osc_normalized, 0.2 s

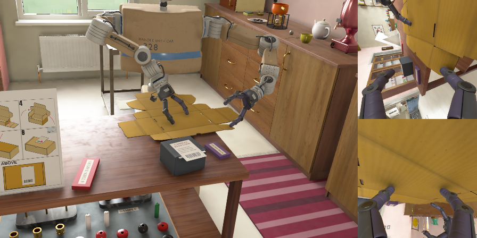R 486 31 817, 43 49 -76, -75 66 0, 98, tips 0 -58 146, 0 57 146. L 567 224 866, 44 -82 -37, -12 36 -93, 99, tips 0 58 146, 0 -58 147. Base. Camera 1860 -244 1497, -88 18 -44, 16 98 6

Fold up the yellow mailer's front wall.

[0.000, 0.000, 0.000, 0.000, 0.000, 0.000, -0.55, 0.000, 0.000, 0.000, 0.000, 0.000, 0.000, 0.011, 0.001, -0.047, 0.000, 0.000, 0.000, -0.59, 0.000, 0.000, 0.000, 0.000, 0.000, 0.000, 0.000, 0.000, 0.000]
